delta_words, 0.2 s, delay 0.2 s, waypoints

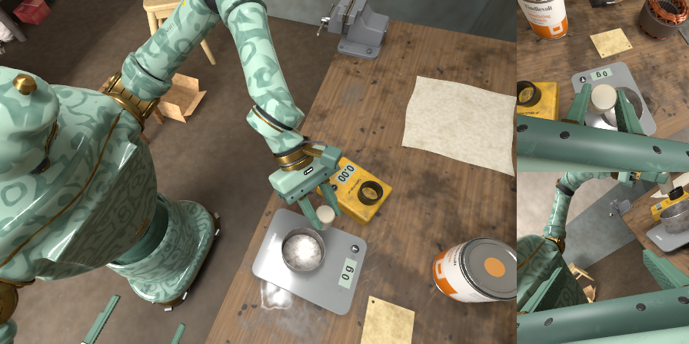R -235 521 -4, 36 7 93, 86 37 -36, 110. L 79 516 163, 40 71 -58, -82 0 -57, 34. Camera 674, -8 89 45, 100 9 0

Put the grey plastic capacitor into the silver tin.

R right 1 tipaway 0 L left 36 down 21 near 27 cw 3 close 5
